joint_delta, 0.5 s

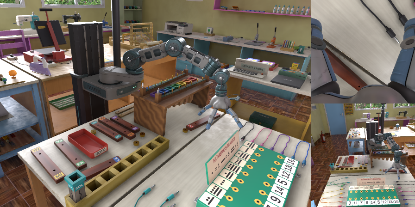R joints -22 5 61 61 3 53 106, 731 204 40, 11 0 -99, -4 -100 0, 160, tips 0 -122 139, 122 0 139, 0 122 139, -122 0 139. Torso joints 569. Base. Camera 1100 -846 642, -56 71 -44, 77 63 5

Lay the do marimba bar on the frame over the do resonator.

R502499481490493552504500t500500500i500500500m500500500r500500500 B500500500
